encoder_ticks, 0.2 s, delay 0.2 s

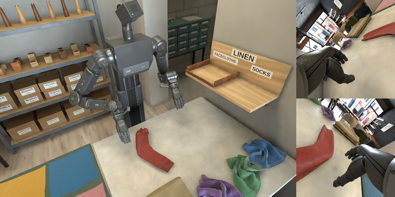R joints -13 43 -21 130 -1 -67 52, 399 -238 99, 13 -2 -99, 99 -11 13, 76, tips 12 -5 105, 18 84 105, 3 83 105, -11 84 102, -23 83 88. L joints -12 13 -14 140 5 -73 1, 402 134 172, 25 0 -97, -91 34 -24, 44, tips 12 -11 104, 18 -67 105, 4 -68 105, -11 -68 102, -23 -70 91. Torso joints 782. Base. Camera 1139 -428 907, -73 35 -58, 48 87 -8
1901,2540,1811,3530,2042,1289,2635,76,12,-5,105,18,84,105,3,83,105,-11,84,102,-23,83,88,1906,2201,1890,3638,2104,1218,2056,44,12,-11,104,18,-67,105,4,-68,105,-11,-68,102,-23,-70,91,782,0,0,2048

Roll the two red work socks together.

1918,2241,1705,3483,1800,1113,2623,76,13,-4,105,18,83,105,3,83,105,-11,84,102,-23,84,88,1905,2201,1891,3638,2106,1219,2056,44,12,-11,104,18,-68,105,4,-68,105,-11,-68,102,-23,-70,91,782,0,0,2048
